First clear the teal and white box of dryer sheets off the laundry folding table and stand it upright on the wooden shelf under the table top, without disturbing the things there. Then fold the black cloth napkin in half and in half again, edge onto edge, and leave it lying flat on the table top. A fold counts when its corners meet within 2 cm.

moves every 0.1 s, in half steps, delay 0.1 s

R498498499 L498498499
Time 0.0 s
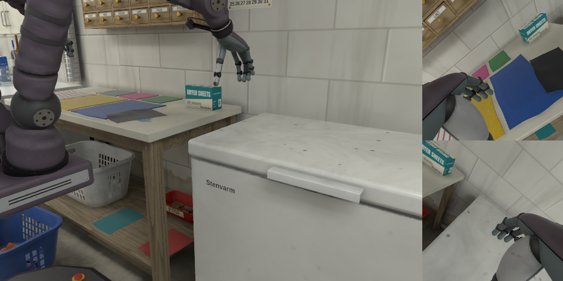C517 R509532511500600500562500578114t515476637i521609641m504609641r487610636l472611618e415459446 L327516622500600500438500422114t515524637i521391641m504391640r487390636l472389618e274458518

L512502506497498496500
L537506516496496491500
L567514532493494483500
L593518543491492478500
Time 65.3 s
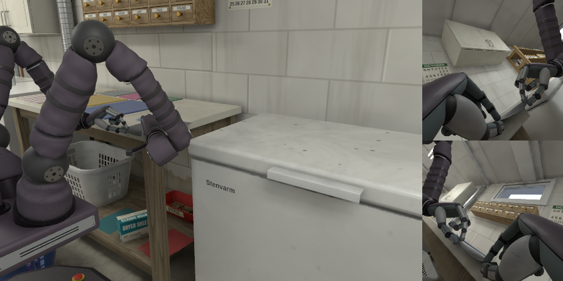C517 R434583539473549583484413546000t515531641i515545642m507535580r491532570l478532562e425501454 L410582558587548490452587505000t515466641i515451642m507465580r491468571l478468562e311500559

Ri502488494m500500496r500500496l500501497 Lt501486495i502514494
Rt500513496m500500496r500501496l500501497 Lm500500496r500500496l500499497
Rm500500496l500501497 Lm500500496r500499496l500499497
Rm500500496r500501497l500501497 Lm500500496l500499497
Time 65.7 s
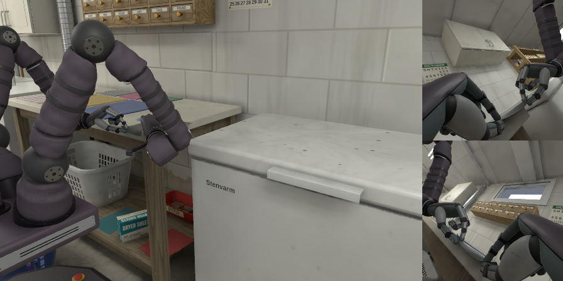C517 R434583539473549583484413546000t515532640i515544641m507535574r491533563l478533557e425501454 L410582558587548490452588505000t515466641i515451642m507465576r491468566l478467559e311500559

Rm500500496r500501497l500501497 Lm500500496r500499497l500499497
R498494499498502504500m500500496r500501497l500501497 L499496502496500503500m500500496r500499497l500499497
R501480503487506516500m500501496r500501497 L502478505481500511500m500500496r500499497l500499497
R505464507477510531500r500501498l499501498 L507458513463500519500m500500496r500499497l500499497
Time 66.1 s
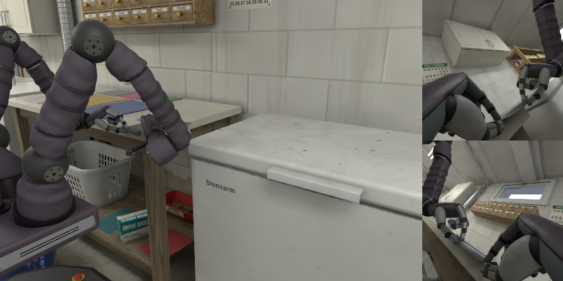C517 R434583539473549583484413546000t515532640i515544641m507535569r491534560l478534554e425501454 L410582558587549490452587505000t515466640i515451642m507464571r491466562l478466555e311500559

R510452512468512545500m500501498r500502498 L512442520448500527500m500499496r500499497
R514446516465514552500m500501498 L518436527441500533500r500499498
R520444522461514554500 L525434535437500535500m500499498r500498499
R524444528460516556500 L531436545436500537500
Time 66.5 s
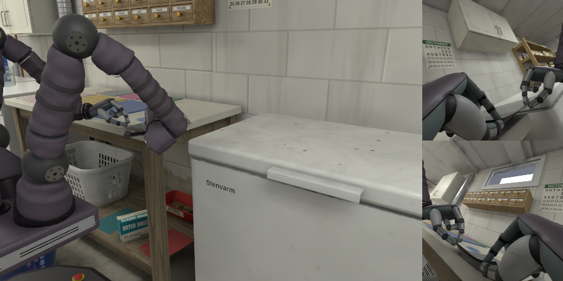C517 R436576541466555576506420560000t516532640i515544641m507537566r491537557l477535552e417498446 L412575560579556476440578484000t516465640i515452642m507463566r491465558l478465552e301497552

R530446533460516556500 L537442555436498537500
R534452540460516556500 L544450560436498537500l499499500
R538458544460516556500 L548458565436496537500
R543462549459516555500 L551466568436496537500
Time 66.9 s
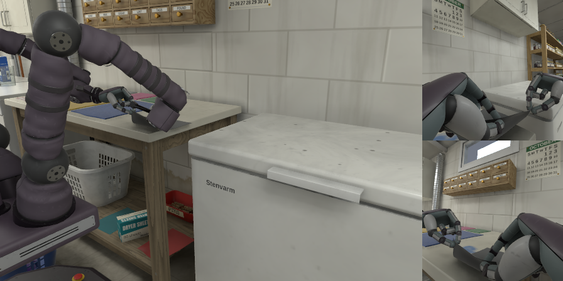C517 R440568546453558566535443574000t517532640i515544642m507538566r491537557l477535552e411497440 L418566568566559453425552460000t516465640i515451642m507463565r491463558l477465552e300496550

R544466551459516555500 L551476568439492536500e575506516
R547472553459518555500 L550484566443484538500
R549480554459520553500 L546492559451472540500
R548486556457524550500 L543496553458460544500
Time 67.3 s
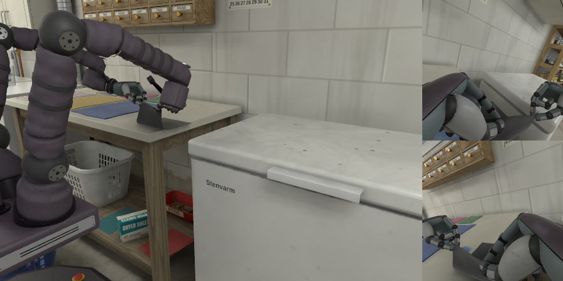C517 R447562554439555557555478580000t518533640i515544642m507538566r491537557l477535552e413496445 L426561578555552435419517444000t516465640i515451642m507463565r491463558l477464552e311497552

R547492557454530542500 L537502550464454545500
R547498557451534536500 L536508548466452545500
R547504557451538531500 L534514544466452545500
R545512557450540528500 L533518541466452545500
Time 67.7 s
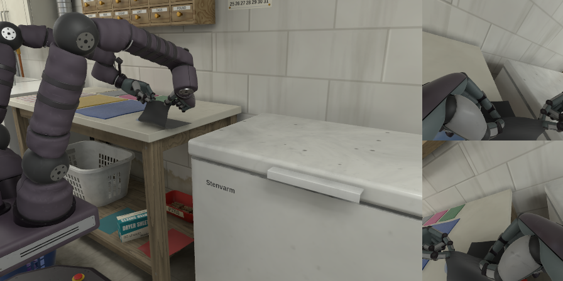C517 R455561563433552553568515571000t519533640i515544642m507538566r491537557l477535552e417497453 L433561587557551436434481427000t517465640i515451642m507463565r491463558l477464552e320496549

R543520553448540527500 L531524536466452545500
R538528548446540527500e504508594 L527528531465454547500
R533536541446540527500 L524534528467454548500
R528540537448540527500 L519536525467454548500
